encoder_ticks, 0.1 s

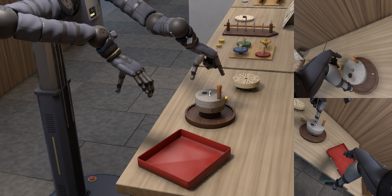R joints 25 100 -47 144 41 -51 69, 371 -329 220, 0 0 -100, 100 0 0, 96, tips 15 -12 123, 21 106 124, 4 106 125, -13 107 122, -28 104 102. L joints 56 -9 -61 70 7 -101 79, 589 -82 181, 0 0 -100, -91 -41 0, 73, tips 15 13 123, 15 -106 124, 6 -44 75, -10 -40 66, -21 -39 59. Torso joints 831. Camera 788 -1635 859, -25 86 -44, 97 24 -6
2337,3183,1509,3682,2515,1472,2830,96,15,-12,123,21,106,124,4,106,125,-13,107,122,-28,104,102,2681,1942,1356,2848,2124,896,2948,73,15,13,123,15,-106,124,6,-44,75,-10,-40,66,-21,-39,59,831

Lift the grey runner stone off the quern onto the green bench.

2337,3182,1510,3682,2515,1472,2830,96,15,-12,123,21,106,124,4,106,125,-13,107,122,-28,104,102,2681,1941,1357,2847,2124,897,2948,96,15,31,113,19,-125,113,3,-86,114,-13,-61,106,-22,-43,85,831
